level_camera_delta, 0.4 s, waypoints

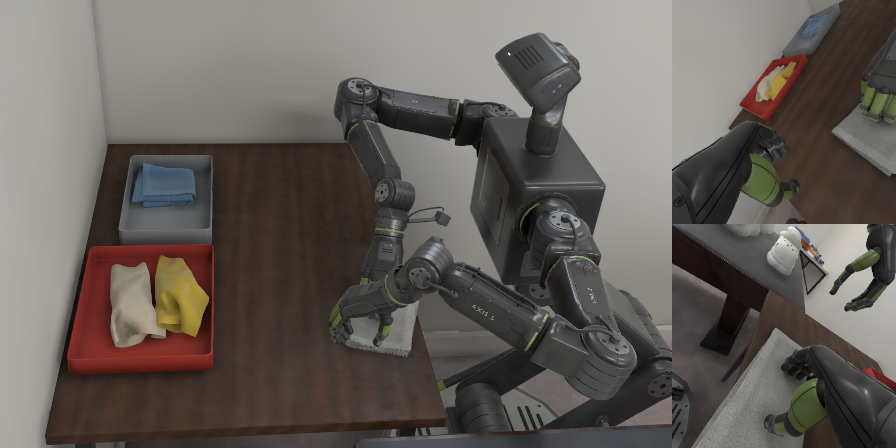R 167 1114 1363, -1 100 -1, -16 -1 -99, 68, tips 15 5 124, 21 88 125, 4 88 125, -13 89 122, -27 88 110. L 103 1004 1139, 1 100 1, 92 -1 -39, 39, tips 15 -20 125, 21 -74 125, 4 -74 125, -13 -75 122, -28 -77 109. Base. Camera 1935, 3 56 83, 100 -6 0

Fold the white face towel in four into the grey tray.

R500504501500500500498t501501500i499499500m499499500r500499500l500502499 L500500500500500500501t500500500i500500500m500501500r500500500l500500500 B500500500
